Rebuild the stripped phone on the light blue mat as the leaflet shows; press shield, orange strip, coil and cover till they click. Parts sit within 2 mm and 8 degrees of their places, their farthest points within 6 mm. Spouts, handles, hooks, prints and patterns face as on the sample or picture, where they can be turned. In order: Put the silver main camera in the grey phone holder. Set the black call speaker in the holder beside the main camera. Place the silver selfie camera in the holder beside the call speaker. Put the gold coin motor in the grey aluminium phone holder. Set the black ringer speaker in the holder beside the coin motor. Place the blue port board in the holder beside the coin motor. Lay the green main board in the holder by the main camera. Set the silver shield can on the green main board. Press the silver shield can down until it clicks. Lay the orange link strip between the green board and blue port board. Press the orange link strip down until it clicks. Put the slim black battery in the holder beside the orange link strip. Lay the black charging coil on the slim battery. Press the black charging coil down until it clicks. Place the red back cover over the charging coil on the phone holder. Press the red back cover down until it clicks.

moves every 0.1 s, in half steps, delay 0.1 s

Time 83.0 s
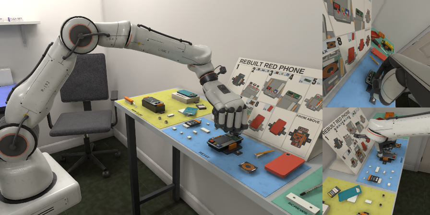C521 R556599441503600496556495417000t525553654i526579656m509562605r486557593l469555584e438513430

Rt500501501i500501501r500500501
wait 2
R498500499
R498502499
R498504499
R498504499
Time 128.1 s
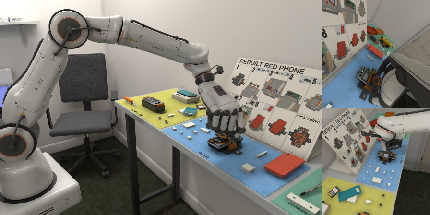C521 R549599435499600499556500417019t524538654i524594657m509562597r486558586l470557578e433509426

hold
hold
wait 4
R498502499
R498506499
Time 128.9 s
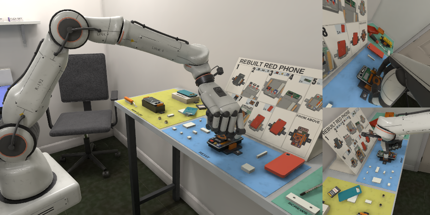C521 R549599435498600499556500417019t524538654i524594657m509562597r486558586l470557578e434509426

R498506499
Rt500502500
Rt500501500i500499500
Rt500499500i500501500
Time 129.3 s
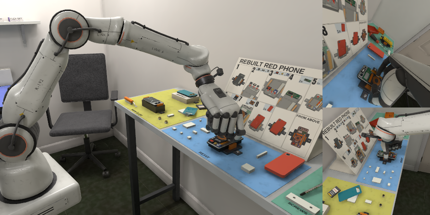C521 R549600435499600499556500417019t524538654i524594656m509562597r486558586l470557578e434509426

Ri500502500
Rt500498499i500503500
Rt500499500
Rt500499500
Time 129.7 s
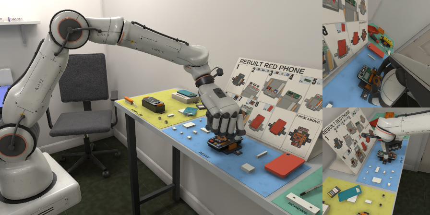C521 R549600435499600499556500417021t524536654i524595656m509562597r486558586l470557578e434509426

Ri499502501
hold
Ri499503502
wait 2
R499498497i499503502
R499496497
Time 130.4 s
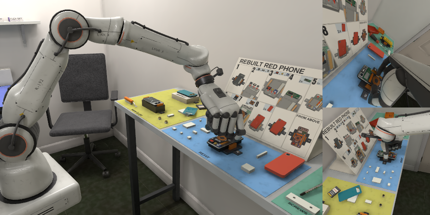C521 R549600435499600499557500417022t524536654i524596656m509562597r486558586l470557578e434509426

R499492497i499504502
R498490499t500504500i500498500m500500508r500499508l501498506
R498490499t500509500i501490499
R498490499t500512500i501492498r500500506
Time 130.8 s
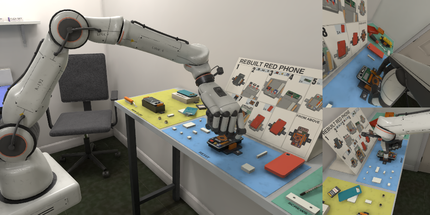C521 R549599435498600499556500417017t524539654i524595657m509561603r486557592l470555583e434509426

R497492497i501494499l500500502
R495494496i501494500
R494496498t501503500i501495500
R494498498t500498500i500495500
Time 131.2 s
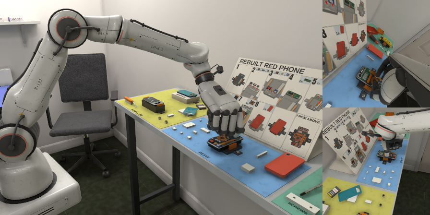C521 R549598434498600499556500417004t524549654i525586657m509562605r486557594l470555585e433508426

R494500498t500500501
R494502498t500498500i500498499
R494502498t501502499i501496498m500500498r500500497l501500498
R496504499t500500499i500499500m500500501r501500500l501500500
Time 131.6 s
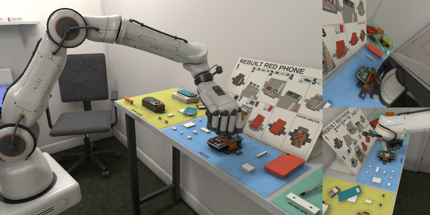C521 R548599434498600499556500417003t524548654i526583656m509562605r486557593l470555585e432508425

R496504499t500503499i500498499m500500499r500500499l500500499
R498504499t500501501i500501501m499500502r500500501l500500501
R498504499
R498508499i500501501r500500501
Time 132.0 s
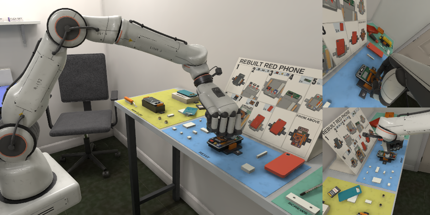C521 R548600434498600499556500417001t525550655i526583656m509561605r486557593l470555584e433508425

R498510499
R498514499i499501501
R498520499
R498524499
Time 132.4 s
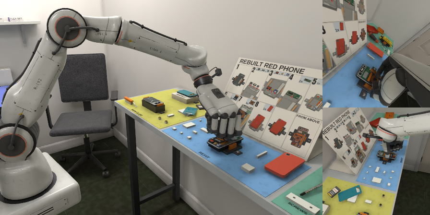C521 R548601434499600499556500417002t524549654i526583655m508561606r486557594l470555585e433508426

hold
Rt500501500m500500499r500500499
Rt500503499i500498500m500500496r500500497l501501497
Rt501505499i501497500m500499495r500500496l501501496
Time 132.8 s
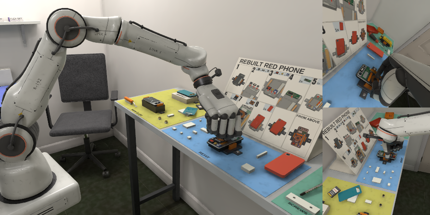C521 R548601434500600499556500417001t524550653i526582654m509561604r486557593l470556584e433508425

Ri500497500m500500495r500500496
R496514501m500500495r500500496l501501496
R496508501m500500495r500500496
R496500501t500500501i500500502m500500496r500501496l501501497
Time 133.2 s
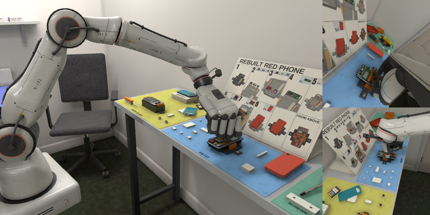C521 R548601434499600499556500417000t525554653i526580654m509561597r486557587l470557578e433508425

R496490501m500500497r500500497l500500498
R498476499t500488513i497513514m500500501r499500500l501500500
R498462499t499458525i494543524m500500506r500500503l500499502
R499456497t498442521i494563518m500500507r500498505l500500505
